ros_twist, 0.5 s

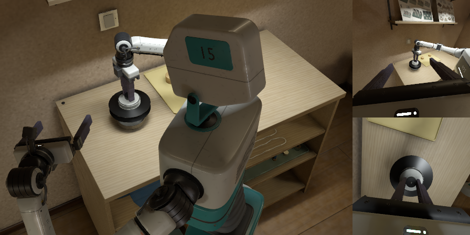R 517 -300 962, 0 1 -100, -88 48 0, 34. L 389 197 1315, 35 -89 -30, -89 -42 18, 128. Base. Camera -222 757 2114, 31 -63 -71, -90 -44 -1

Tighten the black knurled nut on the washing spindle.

right_twist: {linear: {x: -0.001, y: 0.001, z: 0.000}, angular: {x: 0.00, y: 0.00, z: -0.09}}
right_gripper: {position: 0.049}
left_twist: {linear: {x: 0.000, y: 0.000, z: 0.000}, angular: {x: 0.00, y: 0.00, z: 0.00}}
left_gripper: {position: 0.128}
cmd_vel: {linear: {x: 0.000, y: 0.000}, angular: {z: 0.000}}
